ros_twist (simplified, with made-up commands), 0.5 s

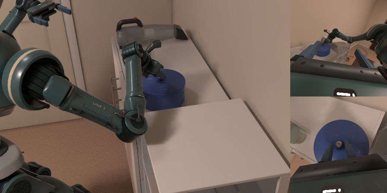R 552 -303 116, 62 -10 -78, -15 -99 1, 36. L 424 88 337, -6 -100 -7, -100 7 -6, 110. Camera -499 -1033 888, 66 50 -56, 58 -81 -6

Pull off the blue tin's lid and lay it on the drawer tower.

right_twist: {linear: {x: 0.009, y: 0.000, z: -0.012}, angular: {x: 0.00, y: 0.01, z: 0.00}}
right_gripper: {position: 0.000}
left_twist: {linear: {x: 0.000, y: 0.000, z: 0.000}, angular: {x: 0.00, y: 0.00, z: 0.00}}
left_gripper: {position: 0.110}
